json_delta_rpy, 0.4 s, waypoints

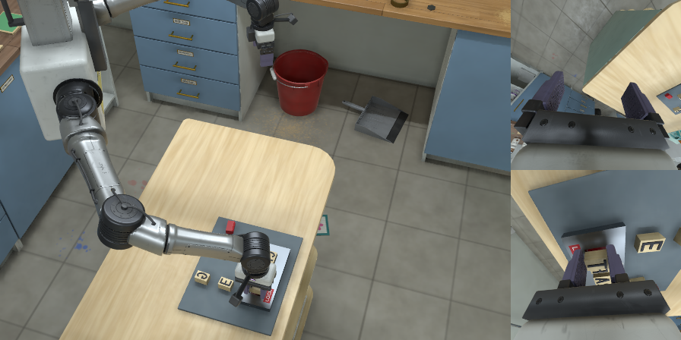R 424 -686 915, 0 0 -100, -86 51 0, 35. L 600 19 1122, 0 0 -100, 0 -100 0, 94. Camera 260 -1530 2368, 13 65 -75, 98 -21 -1

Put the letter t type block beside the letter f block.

{"right": {"position": {"x": 1.6, "y": 4.1, "z": -8.5}, "grip": 0.01}}
